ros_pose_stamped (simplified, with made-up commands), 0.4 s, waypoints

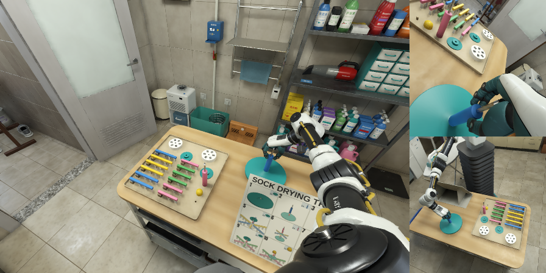R 405 -611 138, 0 0 -100, 83 55 0, 19, tips 15 30 124, 24 64 125, 6 64 125, -10 40 65, -21 39 59. Base. Head -30 42. Camera 64 -49 790, 64 -37 -67, -50 -87 0
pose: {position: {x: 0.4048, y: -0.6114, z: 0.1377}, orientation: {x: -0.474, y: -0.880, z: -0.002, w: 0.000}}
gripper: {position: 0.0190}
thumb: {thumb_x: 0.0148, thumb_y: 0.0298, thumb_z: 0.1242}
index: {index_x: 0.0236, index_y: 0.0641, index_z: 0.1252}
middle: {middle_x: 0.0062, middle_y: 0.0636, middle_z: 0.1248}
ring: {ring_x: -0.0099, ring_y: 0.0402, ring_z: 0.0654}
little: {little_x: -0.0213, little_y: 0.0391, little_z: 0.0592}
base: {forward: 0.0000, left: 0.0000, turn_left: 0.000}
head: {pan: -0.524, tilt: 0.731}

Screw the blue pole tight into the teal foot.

pose: {position: {x: 0.4041, y: -0.6119, z: 0.1381}, orientation: {x: -0.633, y: -0.774, z: 0.002, w: 0.002}}
gripper: {position: 0.0028}
thumb: {thumb_x: 0.0168, thumb_y: 0.0487, thumb_z: 0.1177}
index: {index_x: 0.0228, index_y: 0.0562, index_z: 0.1222}
middle: {middle_x: 0.0062, middle_y: 0.0556, middle_z: 0.1213}
ring: {ring_x: -0.0098, ring_y: 0.0400, ring_z: 0.0602}
little: {little_x: -0.0201, little_y: 0.0394, little_z: 0.0549}
